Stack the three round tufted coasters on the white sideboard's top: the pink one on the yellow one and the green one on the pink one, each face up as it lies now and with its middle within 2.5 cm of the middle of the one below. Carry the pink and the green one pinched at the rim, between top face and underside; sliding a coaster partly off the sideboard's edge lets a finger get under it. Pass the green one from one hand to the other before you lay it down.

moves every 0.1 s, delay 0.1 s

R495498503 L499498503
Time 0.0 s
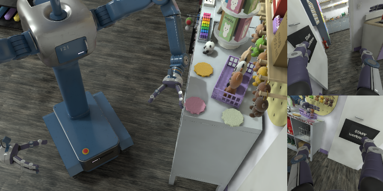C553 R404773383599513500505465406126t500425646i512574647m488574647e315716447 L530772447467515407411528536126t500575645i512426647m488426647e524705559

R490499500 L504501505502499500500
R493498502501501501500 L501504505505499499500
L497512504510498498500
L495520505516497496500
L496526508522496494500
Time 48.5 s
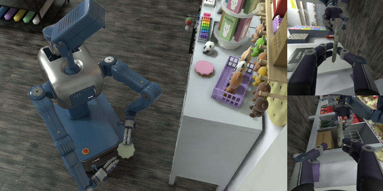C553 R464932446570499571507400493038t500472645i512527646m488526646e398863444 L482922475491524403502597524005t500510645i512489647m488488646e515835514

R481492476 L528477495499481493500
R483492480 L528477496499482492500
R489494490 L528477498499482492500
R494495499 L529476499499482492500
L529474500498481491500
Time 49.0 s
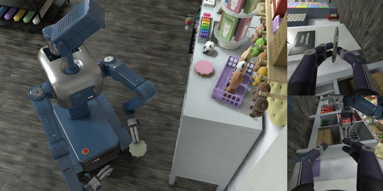C553 R456930433570499571507401493038t500472645i512527646m488526646e391868442 L498910472525522406506597524005t500510645i512489647m488488646e506824507

L528474501497482491500
L526472502496482491500
L526471504494482492500
L523470506494482492500
L523470508493482491500
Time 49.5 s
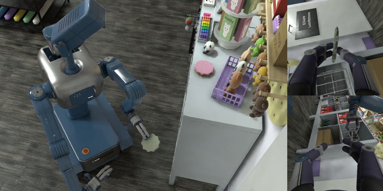C553 R456930433570499571507401492038t500472645i512527646m488526646e391868442 L513896473555511417513597522005t500510645i512489647m488488646e492813500

L521469510493483491500
L520469512492483492500
L518469515492483492500
L516468517492483491500
L515468519492483491500
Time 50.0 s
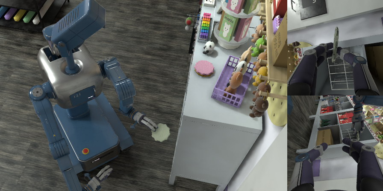C553 R456930433570499571506400492038t500472645i512527646m488526646e391868442 L525880478577492437522596515005t500510645i512489647m488488646e478806497

L514468521492483492500
L512466522493483492500t500490496i500513495
L511465522494482491500
L510464523494482491500
L508464522493483492500
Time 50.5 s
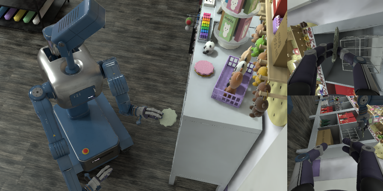C553 R456930433570499571506400492038t500472645i512527646m488526646e391868442 L532862489589473464533594511005t500511645i512490647m488488646e470799499

L507462522493483493500
L506460522493482493500
L505459522493482494500
L505461521492483496500
L506460520491483497500
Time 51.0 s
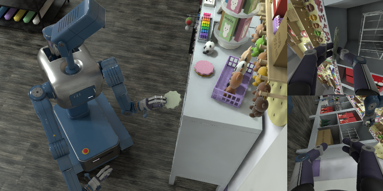C553 R456930433570499571506401492038t500472645i512527646m488526646e391868442 L537842501591459496541590512005t500511646i512490647m488488646e465787507

L507461519491482499500
L508463517491483502500
L510463516490483504500
L512466513490485506500
L516467512490485508500
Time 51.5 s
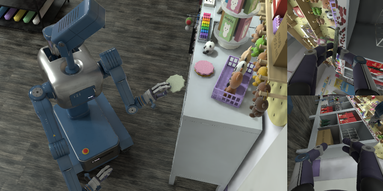C553 R456930433570499571506400492038t500472645i512527646m488526646e391868442 L541823511587462531537592509005t500511646i512490647m488488646e462773522

L519469510491487510500
L521471509491488511500
L523473508491489512500
L525475508491489514500
L527477507492491514500
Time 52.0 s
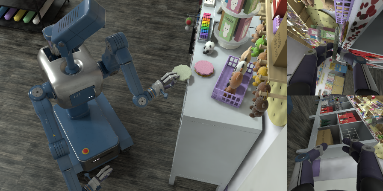C553 R456930433570499571506400492038t500472645i512527646m488526646e391868442 L552809516582485556518598500005t500511646i512490647m488488646e470765541

L528477507492492514500
L529479508491492515500
L530481509490492515500
L530483510490493515500
L530484510490494514500
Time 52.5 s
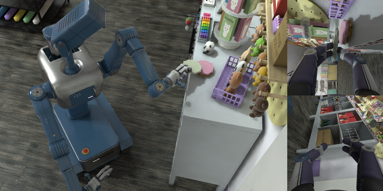C553 R456930433570499571506400492038t500472645i512527646m488526646e391868442 L567799520571517568492598484005t500511646i512490647m488488646e483766551

L530484511489495514500
L529485512489496513500
L526486513489496512500
L521489512490497510500
L512494508494499505500
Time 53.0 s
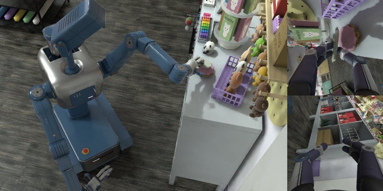C553 R456930433570499571507400492038t500472645i512527646m488526646e391868442 L582792525556547568470588464005t500511646i512490647m488488646e495772550

L503497504498500501500
Li500513494m500508497
hold
hold
hold
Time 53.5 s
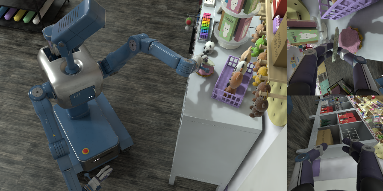C553 R456930433570499571506400492038t500472645i512527646m488526646e391868442 L585790526553553566466585459005t500511646i512490647m488488646e498774549

L497500503
hold
hold
hold
L501502506
L503504510
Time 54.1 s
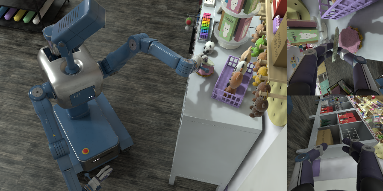C553 R456930433570499571507401492038t500472645i512527646m488526646e391868442 L585791526553553566466585459005t500511646i512490647m488488646e497774549

L506507514
L507510515
L504512510499500501500
L500513504497500502500
L495512498495500503500
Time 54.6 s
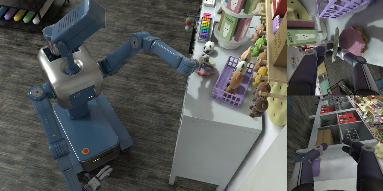C553 R456930433570499571507401492038t500472645i512527646m488526646e391868442 L588795531553554566466584459005t500511646i512490647m488488646e500774554

L493512496494500505500
L493513496493500505500
L494513497493500506500t500492497i500510496m500506498
L496510499493500506500t500496499i500503499m500501500
L497507501493500506500t500499499i500498501m500498501
